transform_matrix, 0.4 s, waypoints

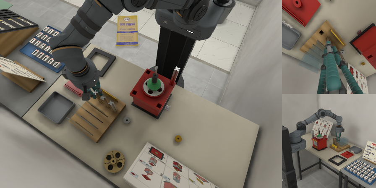R 611 -134 127, 0 0 -100, -100 8 0, 21. Base. Camera 755 191 754, -35 -21 -91, -50 86 -1
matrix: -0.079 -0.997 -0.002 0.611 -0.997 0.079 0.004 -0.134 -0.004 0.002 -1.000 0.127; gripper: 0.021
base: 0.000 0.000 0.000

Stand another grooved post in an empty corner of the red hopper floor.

matrix: -0.078 -0.997 -0.001 0.611 -0.997 0.078 0.004 -0.134 -0.004 0.001 -1.000 0.133; gripper: 0.000
